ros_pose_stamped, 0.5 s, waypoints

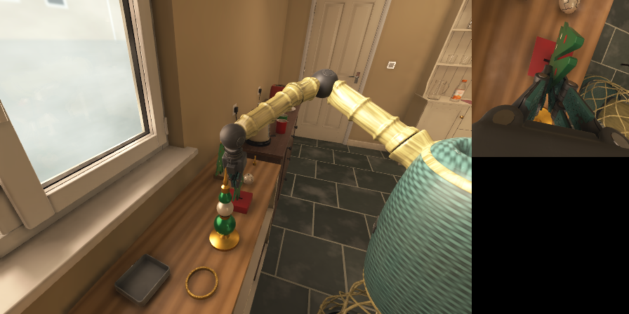R 687 39 155, 9 -27 -96, -94 -34 1, 5. Camera 264 637 665, 51 -71 -48, -80 -60 4
pose: {position: {x: 0.6870, y: 0.0394, z: 0.1553}, orientation: {x: 0.810, y: -0.568, z: 0.113, w: 0.085}}
gripper: {position: 0.0054}

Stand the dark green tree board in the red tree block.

pose: {position: {x: 0.6862, y: 0.0387, z: 0.1428}, orientation: {x: 0.810, y: -0.568, z: 0.113, w: 0.085}}
gripper: {position: 0.0005}
